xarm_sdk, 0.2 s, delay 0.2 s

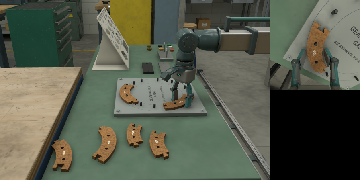R 682 -9 30, 0 -1 -100, 64 -77 1, 52. Base. Camera 870 862 473, -2 -91 -42, -100 2 0
arm.set_servo_cartesian([682.3, -9.2, 30.0, 179.6, 0.1, 40.0])
arm.set_gripper_position(462)
base.move(0.0, 0.0, 0.0)

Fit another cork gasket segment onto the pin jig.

arm.set_servo_cartesian([686.0, -0.7, 66.4, 178.4, -1.2, 42.3])
base.move(0.0, -0.3, 0.0)
